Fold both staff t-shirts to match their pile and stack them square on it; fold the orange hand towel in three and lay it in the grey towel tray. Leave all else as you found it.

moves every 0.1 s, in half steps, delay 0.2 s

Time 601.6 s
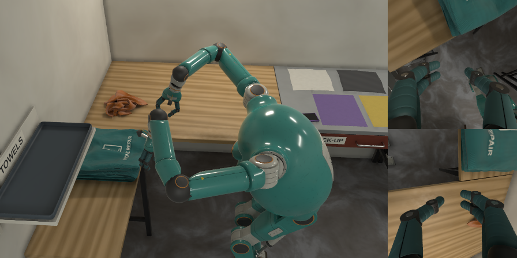C540 R472776623466594504407466510030t500476645i512523647m488523647e540727678 L461776536483598502558509581046t500532645i512469646m488469646e489739465

B507501445
B508501437
B509501431
B510502427
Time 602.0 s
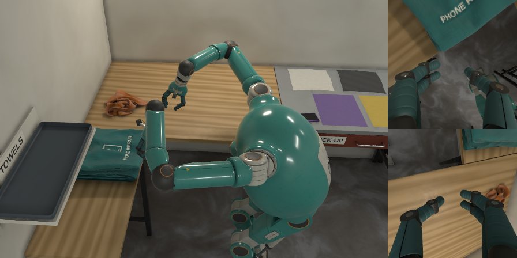C540 R480776638467594508409466522030t500476645i512523647m488523647e558727684 L457776554483598504568509572046t500532645i512469646m488469646e474739483

B511502423
B511501420
B511501419
B511501419
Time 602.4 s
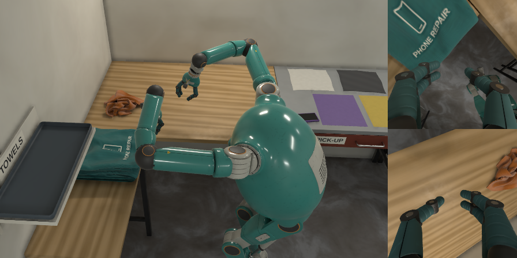C540 R498776661469594516416466542030t500476645i512523647m488523647e585727689 L457776584485598508583509555046t500532645i512469646m488469646e458739512

B511502419
B511502422
B510501426
B509501431
